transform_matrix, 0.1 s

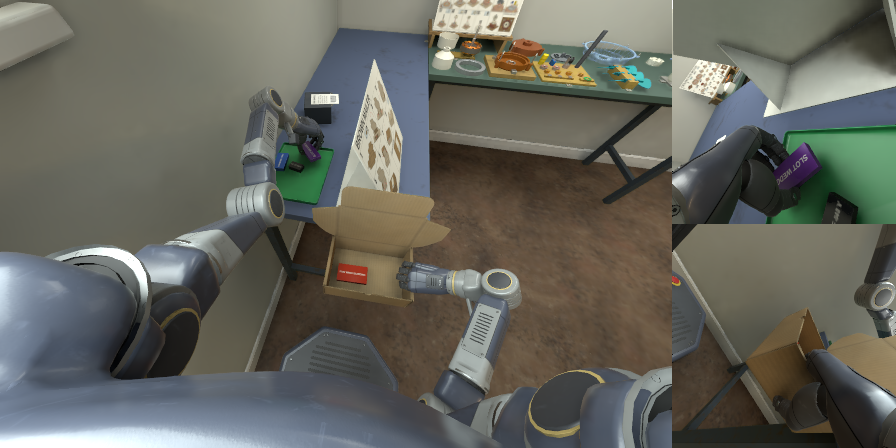R 356 -147 705, 39 25 -89, -20 96 18, 2, tips 17 39 122, 23 57 126, 4 56 127, -13 55 123, -28 59 108. L 725 237 827, 15 12 -98, -65 76 -1, 38, tips 15 -19 125, 21 -72 126, 4 -73 125, -12 -67 122, -28 -69 109. Base. Head 12 57. Camera 102 14 1356, 53 11 -84, 20 -98 0
right matrix: -0.899 -0.201 0.389 0.356 -0.107 0.962 0.249 -0.147 -0.424 0.182 -0.887 0.705; gripper: 0.002; thumb: 0.017 0.039 0.122; index: 0.023 0.057 0.126; middle: 0.004 0.056 0.127; ring: -0.013 0.055 0.123; little: -0.028 0.059 0.108
left matrix: -0.745 -0.649 0.154 0.725 -0.637 0.761 0.122 0.237 -0.196 -0.007 -0.981 0.827; gripper: 0.038; thumb: 0.015 -0.019 0.125; index: 0.021 -0.072 0.126; middle: 0.004 -0.073 0.125; ring: -0.012 -0.067 0.122; little: -0.028 -0.069 0.109
base: 0.000 0.000 0.000
head: 0.202 1.000

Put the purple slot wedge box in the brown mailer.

right matrix: -0.899 -0.202 0.389 0.356 -0.104 0.960 0.259 -0.147 -0.426 0.192 -0.884 0.705; gripper: 0.000; thumb: 0.016 0.070 0.105; index: 0.020 0.041 0.119; middle: 0.004 0.046 0.123; ring: -0.011 0.044 0.117; little: -0.027 0.059 0.108
left matrix: -0.746 -0.649 0.152 0.726 -0.637 0.761 0.122 0.237 -0.195 -0.006 -0.981 0.839; gripper: 0.023; thumb: 0.016 -0.025 0.124; index: 0.021 -0.068 0.125
head: 0.203 1.000
